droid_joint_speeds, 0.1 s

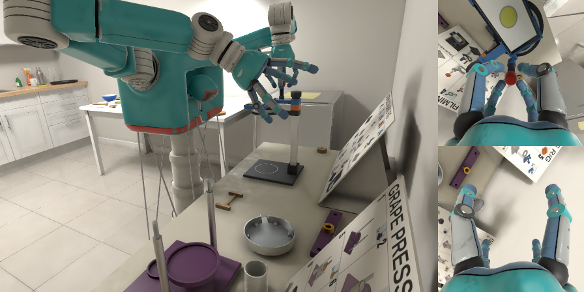R joints 103 103 -98 132 -117 37 -104, 485 -342 339, 78 21 -59, 63 -21 75, 126, tips 0 -73 123, 73 0 123, 0 73 123, -73 0 123. L joints 101 31 -67 95 -78 96 -91, 404 19 316, 4 0 -100, -100 -4 -4, 33, tips 0 24 123, 23 0 123, 0 -23 123, -23 0 123. Torso joints 454. Base. Camera 579 -917 441, -39 86 -34, 92 39 -6

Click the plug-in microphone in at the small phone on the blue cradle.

[0.00, 0.00, 0.00, 0.00, 0.00, 0.00, 0.00, 0.00, 0.000, 0.000, 0.000, 0.000, 0.000, 0.000, 0.000, 0.000, 0.000, 0.000, 0.000, 0.000, 0.04, 0.01, 0.03, -0.02, 0.04, 0.03, 0.00, 0.73, 0.000, 0.000, 0.000, 0.000, 0.000, 0.000, 0.000, 0.000, 0.000, 0.000, 0.000, 0.000, 0.000, 0.000, 0.000, 0.00]
